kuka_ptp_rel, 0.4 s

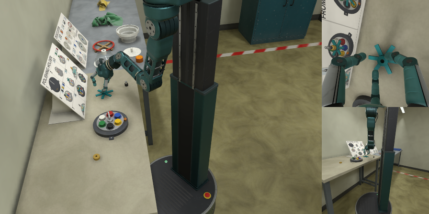R joints 95 12 87 50 -59 121, 149 -481 57, 25 -28 -93, -62 68 -38, 53, tips 0 -35 153, 30 17 153, -30 17 153. Torso joints 779. Base. Camera 761 757 1018, -50 -57 -65, -73 68 -4

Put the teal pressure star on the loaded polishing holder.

PTP_REL {A1 -0.03, A2 -0.09, A3 -1.31, A4 0.64, A5 0.94, A6 -1.26}
GRIP(53.0)
